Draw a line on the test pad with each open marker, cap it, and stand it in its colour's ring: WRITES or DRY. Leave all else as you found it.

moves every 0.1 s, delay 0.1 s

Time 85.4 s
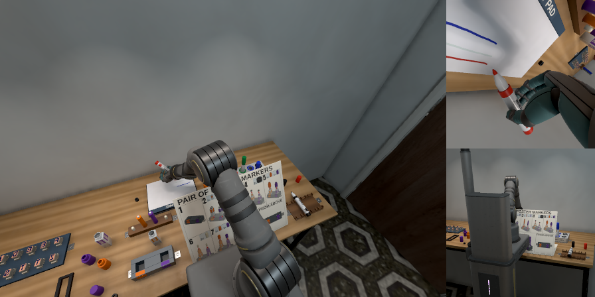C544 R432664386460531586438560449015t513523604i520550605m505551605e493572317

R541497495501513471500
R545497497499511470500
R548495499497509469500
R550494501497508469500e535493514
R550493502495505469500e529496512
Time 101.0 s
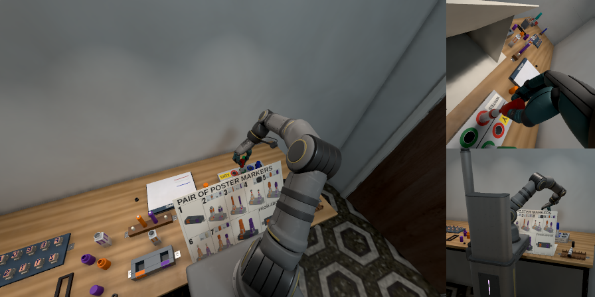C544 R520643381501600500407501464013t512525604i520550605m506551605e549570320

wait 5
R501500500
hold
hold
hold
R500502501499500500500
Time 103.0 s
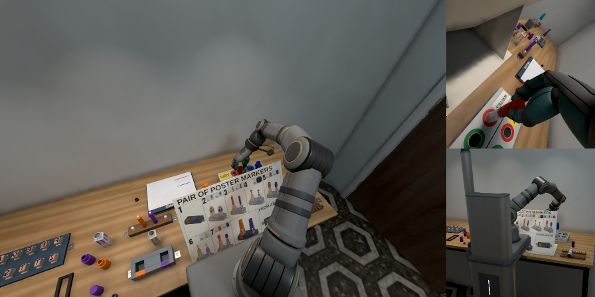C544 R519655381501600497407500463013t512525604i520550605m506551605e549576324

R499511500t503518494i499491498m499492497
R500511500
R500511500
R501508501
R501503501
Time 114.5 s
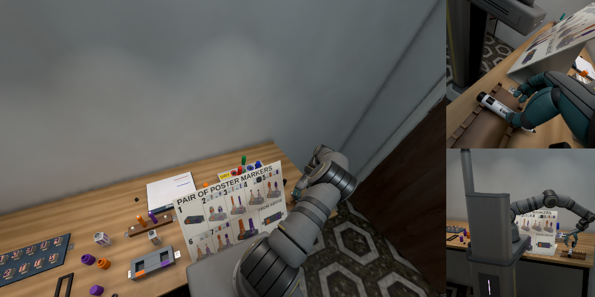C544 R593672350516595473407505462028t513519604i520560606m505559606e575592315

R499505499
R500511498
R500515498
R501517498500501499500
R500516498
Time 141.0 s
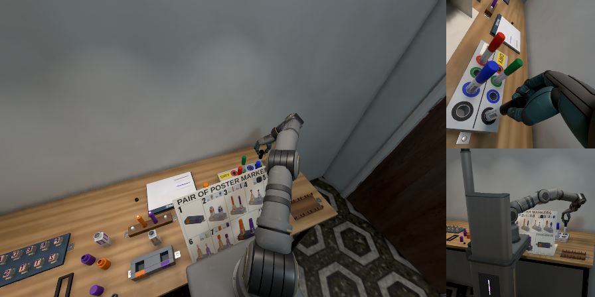C544 R548654407499600501401499510012t513527604i520552605m504551605e543596337

hold
hold
R500503500
R500505500
R500507500
R500507500
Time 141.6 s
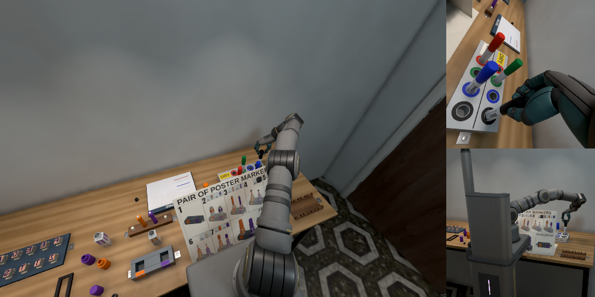C544 R548655407499600501401499510012t513527604i520552605m504551605e543596337

Rt500517494i498490497m501492497
hold
hold
hold
hold
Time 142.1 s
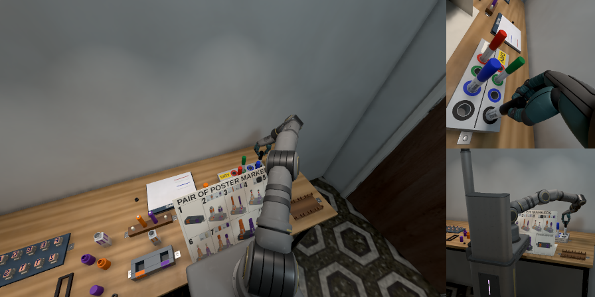C544 R548656407499600501401499510012t512527604i520552605m505552605e543597337

hold
Rt501509497i499495498m500496498
Rt501500500i500501500m500499500
Rt500499500m500501500
Rt500499500i500502500m500502500
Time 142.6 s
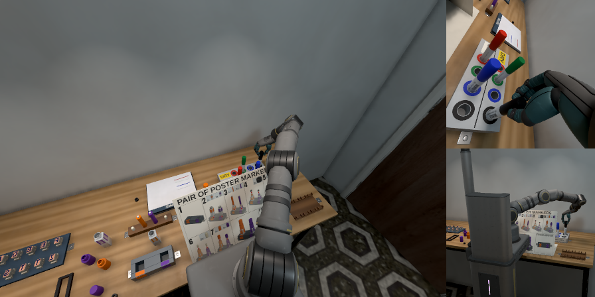C544 R548656407499600501401499510015t513525604i520553605m505553605e543597337

Rt500499500i500502500m500503500
Rt500498500i500503500m500503500
Rt500492500i500509500m500509500
Rt500491500m500509500
hold
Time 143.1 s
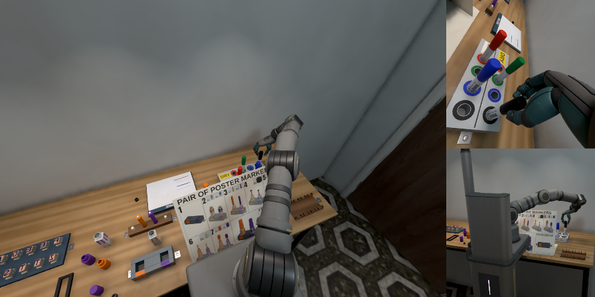C544 R548656407499600501401499510029t512519604i520561605m506561605e543597337

Rm500503500
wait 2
R499499500
R499496500
R499492500
R500487500
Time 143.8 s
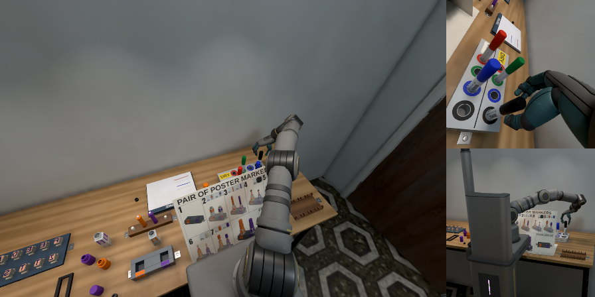C544 R548656407499600501401499510036t512515604i520563605m506564605e543596337

R502481498
R504475494
R506468488
R508461482
R509458478
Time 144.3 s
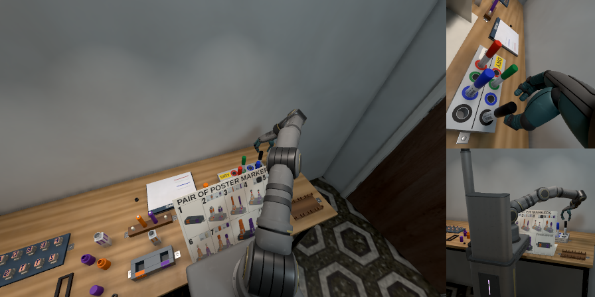C544 R549645405499600501401499510036t512515604i520563605m506564605e542588334

R509459477
R507465481
R504474486
R501484492e501489492
R500493496e502494496
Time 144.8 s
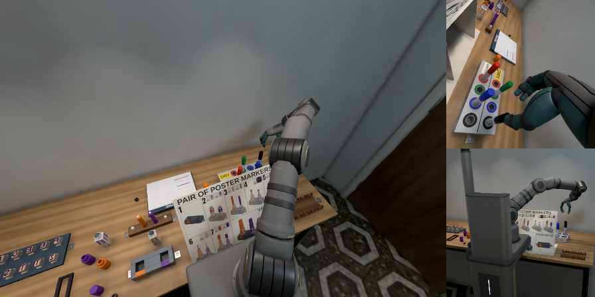C544 R557629391499600501400499509036t512515604i520563605m506564605e546576323

hold
hold
hold
hold
hold
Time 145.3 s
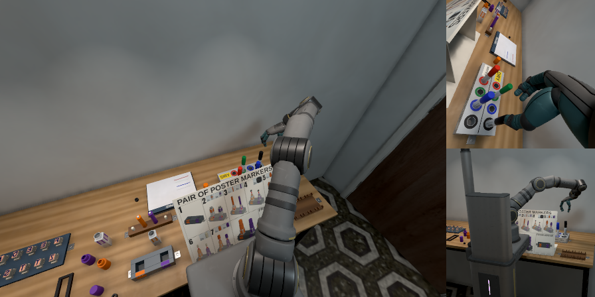C544 R552629396499600501401499510036t512515604i520563605m506564605e541576328

hold
hold
hold
hold
hold
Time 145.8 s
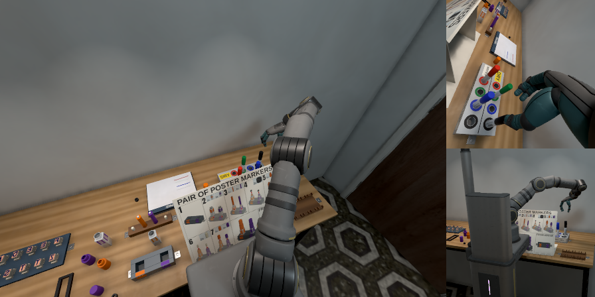C544 R552629396499600501401499510036t512515604i520563605m506564605e541576328

done
